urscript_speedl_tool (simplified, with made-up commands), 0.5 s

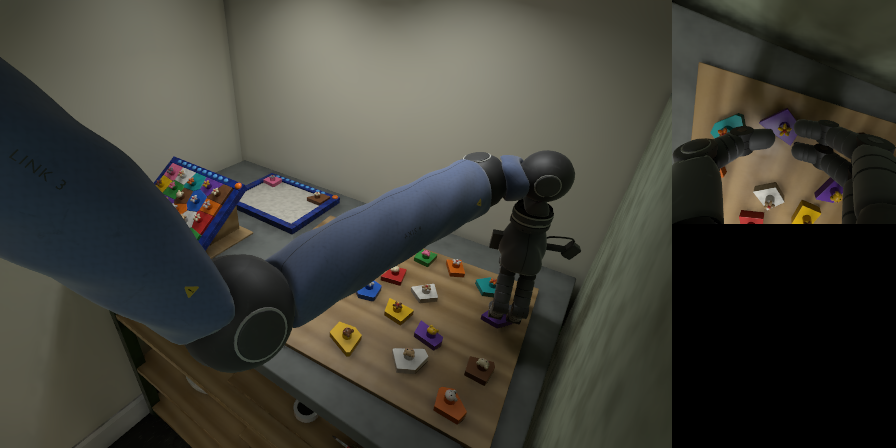R 319 515 538, 0 100 1, -33 1 -94, 20, tips 0 -22 159, 15 21 160, -15 20 160. Base. Camera 563, 1 54 84, 100 -2 0

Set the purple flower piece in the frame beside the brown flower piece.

speedl(in_tool([0.001, 0.000, 0.032, 0.00, 0.00, 0.00]), a=5)
rq_move(222)
set_thumb([0.000, 0.000, 0.000])
set_index([0.000, 0.000, 0.000])
set_middle([0.000, 0.000, 0.000])
set_base([0.000, 0.000, 0.000])
